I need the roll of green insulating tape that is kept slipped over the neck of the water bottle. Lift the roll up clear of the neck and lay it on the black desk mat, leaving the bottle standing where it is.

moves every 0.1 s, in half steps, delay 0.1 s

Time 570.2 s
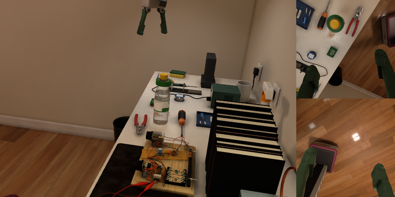C522 R369551322500600500419500442100e337513371 L506543522500600500419500442100e444479524

hold
R500504500 L500504500
R500516500e500516500 L500516500e500516500
R500534500e500534500 L500532500e500532500
R500546500e500544500 L500546500e500544500
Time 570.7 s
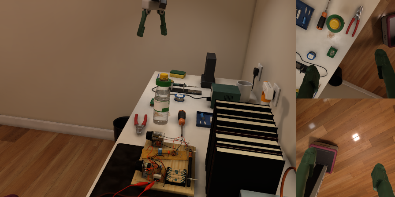C522 R369554322500600500419500442100e337514371 L506545522500600500419500442100e444481524

R500550500e499544502 L500550500e500550500
R500548500e499542502 L500548500e500546500
R498540499e500540500 L500540500e500540500
R498538499e500540500 L500538500e500538500
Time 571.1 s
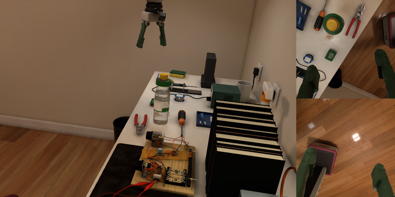C522 R369565322500600500419500442100e337526372 L506557522500600500419500442100e444493524

R498536499e500540500 L498536499e500538500
R500540500e500540500 L498538499e500540500
R500534500e501538498 L500534500e500536500
R500522500e501532498 L500524500e499526502
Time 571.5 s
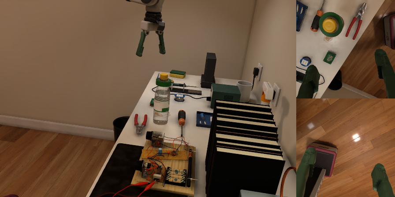C522 R369574322500600500419500442100e337535372 L506565522500600500419500442100e444501524

hold
hold
hold
hold
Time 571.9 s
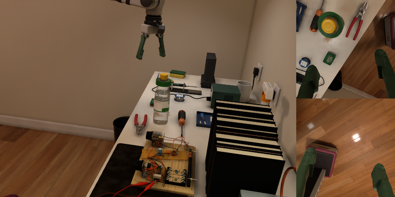C522 R369575322500600500419500442100e337537371 L506566522500600500419500442100e444503524

R500502500
L505502497499494498500
L511504489494482492500
L519506482491470487500
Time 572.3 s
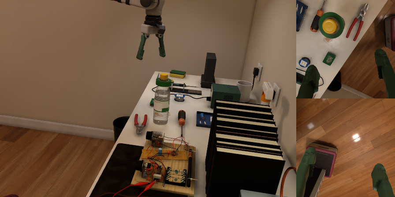C522 R369575322500600500419500442100e337537371 L507567521502600498422501437100e444502524

L527506476489466487500
L530510473487466486500
L532514473489466487500
L529514477489466487500
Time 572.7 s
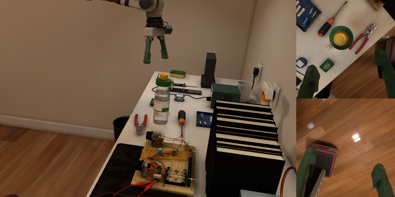C522 R369575322500600500419500442100e337537371 L513569516514599492441501419100e444505524

L521514485490466485500
L510512492491472487500
L503504497494486492500
L501500498499496498500
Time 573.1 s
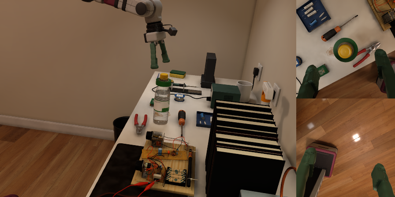C522 R369575322500600500419500442100e337537371 L516571513524597489458500409100e442505526

L500500500
hold
L502506501500500500486
L504522499
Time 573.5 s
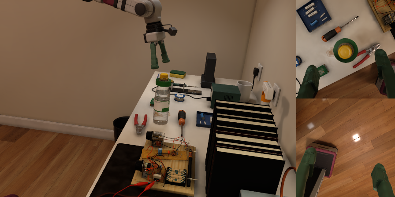C522 R369575322500600500419500442100e337537371 L516572513524597489459500409100e442506526

L509540496500502500476
L514554493
L514556493500500500471
L510548494
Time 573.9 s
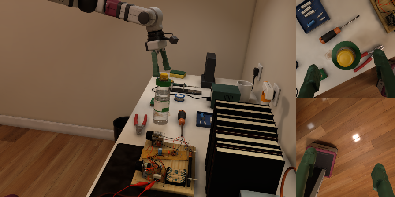C522 R369575322500600500419500442100e337537371 L519582512523597489458499409088e444518519

L507536496
L505522497
L502512499
hold
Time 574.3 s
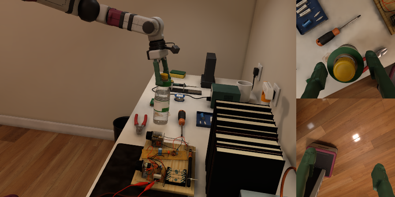C522 R369575322500600500419500442100e337537371 L520588511523597489458500409071e446522513

L500502500
L500500500500500500484
hold
hold
hold
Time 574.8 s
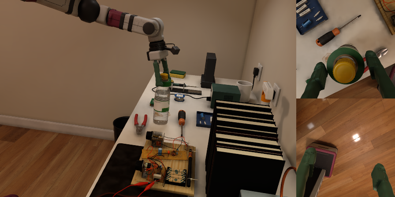C522 R369575322500600500419500442100e337537371 L520588511523597489458500409069e446523512

hold
hold
hold
L500500500500500500493
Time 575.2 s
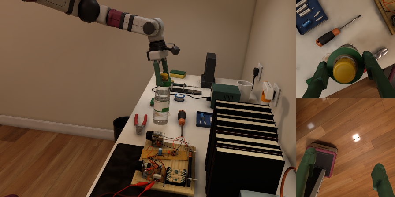C522 R369575322500600500419500442100e337537371 L520588511523597489458500409061e446523512

L500500500500500500504
hold
hold
hold
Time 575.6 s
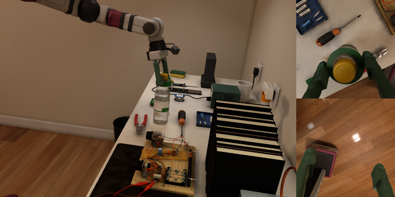C522 R369575322500600500419500442100e337537371 L520588511523597489458500409060e446523512

hold
hold
hold
L500490500
L500478500
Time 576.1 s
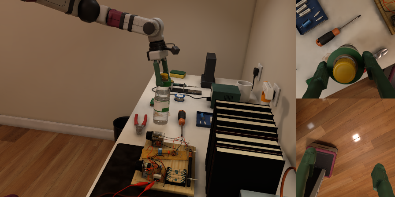C522 R369575322500600500419500442100e337537371 L520587511523597489458500409061e446522513

L498468499
L498462499
L498456499
L498454499
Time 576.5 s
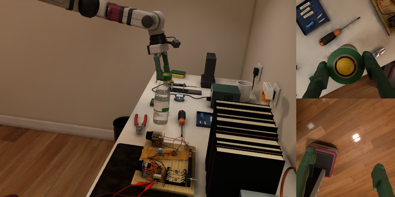C522 R369575322500600500419500442100e337537371 L520579511524597489458500409061e445517518

L500462500
L500472500
L500484500
hold
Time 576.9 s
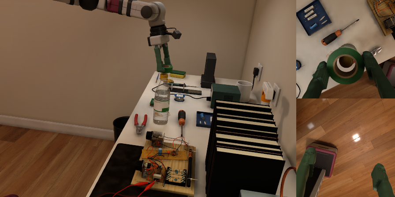C522 R369575322500600500419500442100e337537371 L520573511523597489458500409061e445513520

hold
hold
L492500477
L480500451500498500500
L469500430500496500500
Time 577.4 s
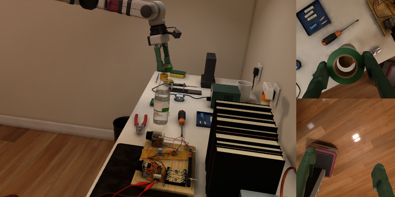C522 R369575322500600500419500442100e337537371 L519573508523597489458500409061e444511522

L465500416500496500500
L461504407500496500500
L461508400499496502500
L461514398498496501500
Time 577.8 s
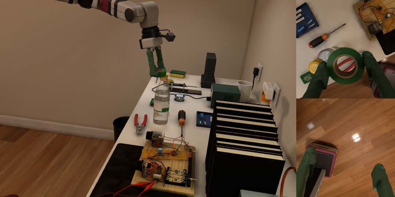C522 R369575322500600500419500442100e337537371 L511574489524597491462501408061e443514523

L463518401498494499500
L462524403500494500500
L462530405500496500500
L463542407500496500500
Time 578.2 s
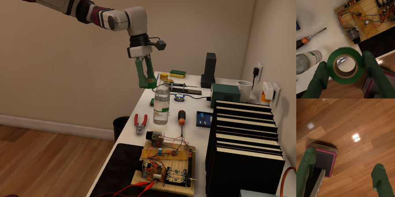C522 R369575322500600500419500442100e337537371 L502578468524597491465500406061e442532512

L464552410500496500500
L467560416500494500500
L468564421500494500500
L470570426500496500500
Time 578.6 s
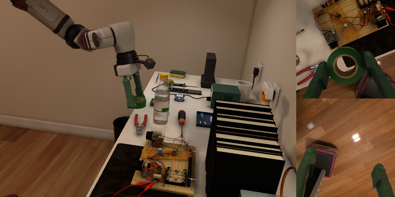C522 R369575322500600500419500442100e337537371 L494590449524597492469500405061e434550491

L473576433500496500500
L476586444501496498500
L481592455499494498500
L490592475
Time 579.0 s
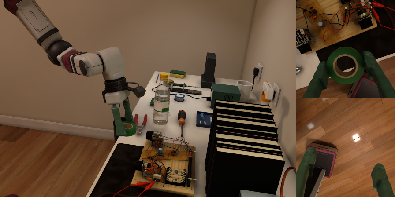C522 R369575322500600500419500442100e337537371 L488608435524597494472501404061e425558475

L496588491501496498500
L500572500
L501556504
L501538504498500499500
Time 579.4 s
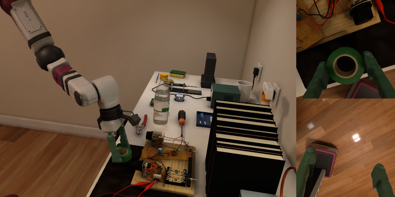C522 R369575322500600500419500442100e337537371 L487626432525597494475501403061e423558468

L501524502
L501512502
L499508502
hold
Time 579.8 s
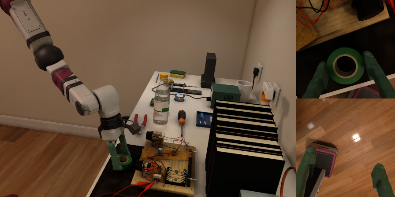C522 R369575322500600500419500442100e337537371 L487631433525597494475500403061e423557466

hold
hold
L500502500502500501514
hold
hold
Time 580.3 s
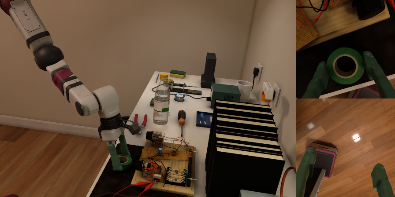C522 R369575322500600500419500442100e337537371 L487631433525597494475500403061e424557466

hold
hold
hold
hold
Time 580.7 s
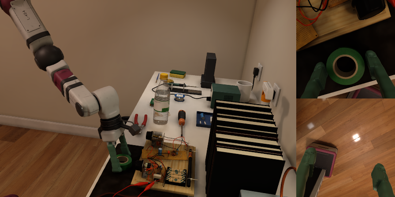C522 R369575322500600500419500442100e337537371 L487631433525597494475501403075e424557465

hold
L500490500498500499509
L500474500
L499452502500500500521
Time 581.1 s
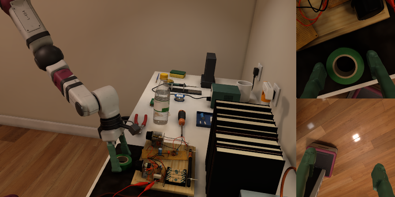C522 R369575322500600500419500442100e337537371 L487630432525597494475500403075e423558466

L499432502
L499420502500500500522
L500416500
L502426501
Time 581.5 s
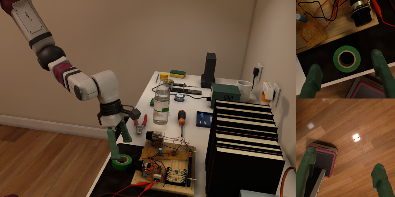C522 R369575322500600500419500442100e337537371 L487614433526596493474500403098e424559474

L502444501
L500464500
hold
hold
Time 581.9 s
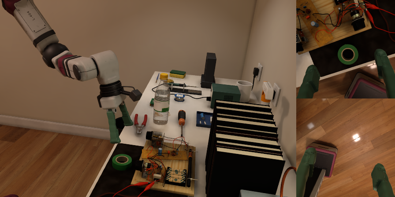C522 R369575322500600500419500442100e337537371 L487604433525596493474500403099e426558476

hold
hold
hold
hold
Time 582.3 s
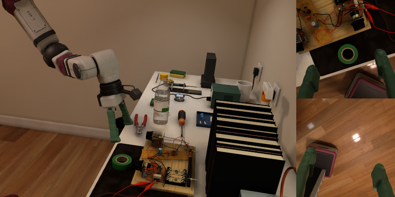C522 R369575322500600500419500442100e337537371 L487604433525597493474500403099e426557476

hold
hold
hold
hold
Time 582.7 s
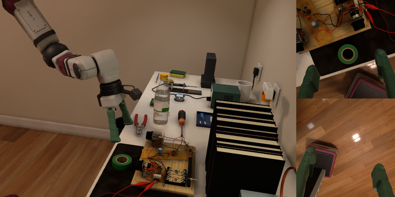C522 R369575322500600500419500442100e337537371 L487604433525597493474500403099e426557476

done
